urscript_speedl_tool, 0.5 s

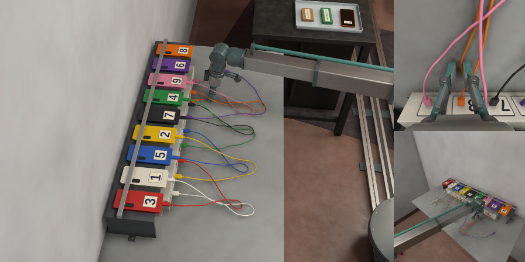R 63 1415 1454, -12 99 1, -7 0 -100, 13. Base. Camera 1434, 0 75 66, 100 0 0

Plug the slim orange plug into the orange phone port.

speedl(in_tool([-0.001, 0.000, 0.002, 0.00, 0.00, 0.00]), a=5)
rq_move(255)
set_base([0.000, 0.000, 0.000])
